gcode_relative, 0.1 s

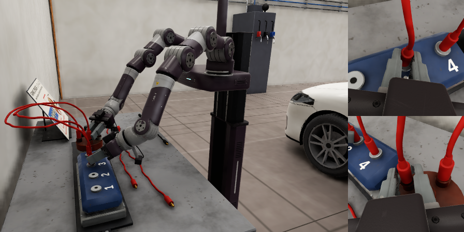R 627 133 124, 62 68 -40, 74 -67 0, 25. L 634 335 115, 73 -42 -53, -51 -86 -2, 17. Base. Camera 686 1167 510, -37 -88 -29, -92 38 2

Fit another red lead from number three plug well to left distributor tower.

T1 G91 G1 X-0.7 Y0.0 Z1.2 A-1.3 B1.2 C0.0 S25.3
T2 G91 G1 X-0.3 Y0.0 Z0.2 A0.0 B0.0 C0.0 S0.0
